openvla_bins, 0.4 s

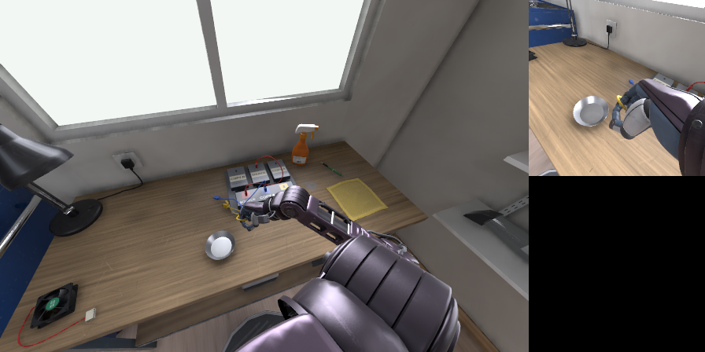R -62 158 547, -39 84 38, -60 -55 58, 0, tips 14 36 91, 16 43 92, 6 38 53, -8 36 47, -18 35 43. Base. Head -39 46. Camera 635, 0 -69 -72

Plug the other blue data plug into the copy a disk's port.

133 103 95 112 100 132 0 128 128 128 128 128 128 128 128 128 128 128 128 128 128 128 128 128 128 128 128
